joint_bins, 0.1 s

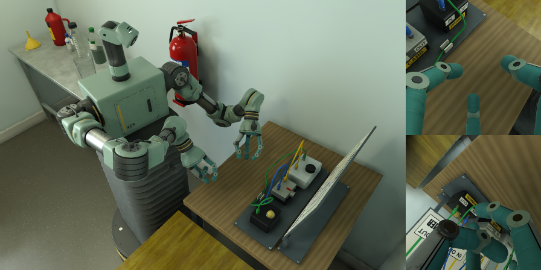R joints 101 -2 -108 126 -159 105 161, 414 84 951, 59 13 -79, -44 88 -18, 25, tips 0 28 103, 10 5 146, -20 11 146. L joints 9 33 24 129 121 -128 151, 417 294 937, 49 -55 -68, -30 -83 46, 52, tips 0 45 147, 20 -12 147, -29 -17 147. Torso joints 358. Base. Camera 1003 -361 1890, -58 43 -69, 63 78 -4

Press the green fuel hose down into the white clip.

128 128 128 128 128 128 128 46 128 128 128 128 128 128 128 128 128 128 132 128 127 134 128 130 93 128 128 128 128 128 128 128 128 128 128 128 128 128
